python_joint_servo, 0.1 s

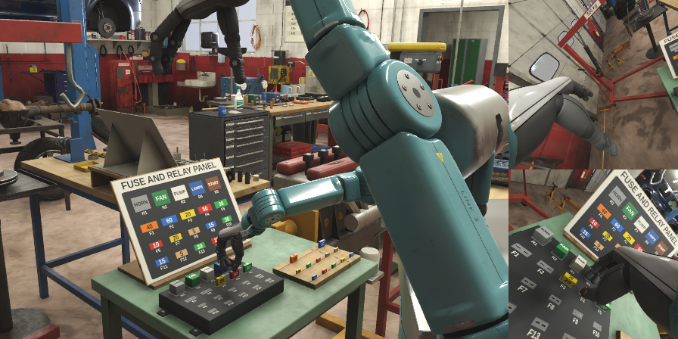R joints 91 77 -94 106 45 -65 75, 523 -471 85, 6 -4 -100, 84 -54 7, 17, tips 15 30 124, 24 62 126, 7 62 125. L joints 155 -20 -63 11 71 -108 32, 455 -18 608, 10 0 -100, -100 0 -10, 96, tips 15 12 123, 21 -106 124, 4 -106 125. Torso joints 295. Base. Camera 245 642 639, 19 -95 -25, -98 -20 2
right.servo_j([1.584, 1.347, -1.632, 1.851, 0.793, -1.131, 1.308])
right.gripper.move(0.017)
right.move_thumb(0.015, 0.030, 0.124)
right.move_index(0.024, 0.062, 0.126)
right.move_middle(0.007, 0.062, 0.125)
left.servo_j([2.712, -0.351, -1.099, 0.193, 1.241, -1.884, 0.550])
left.gripper.move(0.096)
left.move_thumb(0.015, 0.012, 0.123)
left.move_index(0.021, -0.106, 0.124)
left.move_middle(0.004, -0.106, 0.125)
torso.move(0.295)
base.move(0.000, 0.000, 0.000)

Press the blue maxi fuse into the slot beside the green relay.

right.servo_j([1.570, 1.487, -1.619, 1.864, 0.835, -1.040, 1.194])
right.gripper.move(0.021)
right.move_thumb(0.015, 0.028, 0.124)
right.move_index(0.024, 0.065, 0.126)
right.move_middle(0.007, 0.065, 0.126)
